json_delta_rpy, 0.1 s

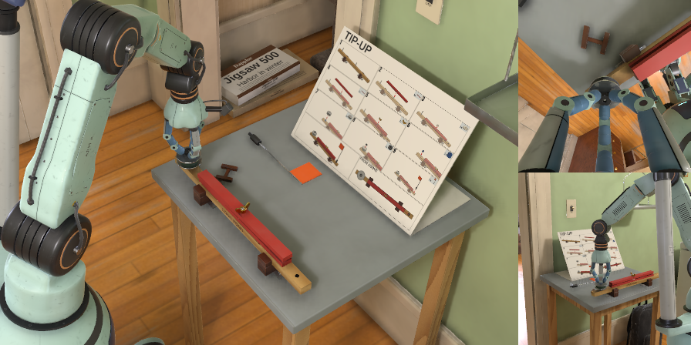R 298 294 96, 0 0 -100, -77 -64 0, 16, tips 0 -15 148, 14 8 148, -14 8 148. Base. Camera 1 -1025 1274, 24 69 -68, 94 -33 0

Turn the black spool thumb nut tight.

{"arm": {"position": {"x": 0.2, "y": 0.3, "z": -0.5}, "rotation": {"roll": 0.0, "pitch": 0.0, "yaw": -3.3}, "grip": 0.00, "thumb": {"thumb_x": 0.0, "thumb_y": 6.1, "thumb_z": -2.9}, "index": {"index_x": -8.1, "index_y": -4.1, "index_z": -4.9}, "middle": {"middle_x": 7.1, "middle_y": -4.1, "middle_z": -4.8}}}
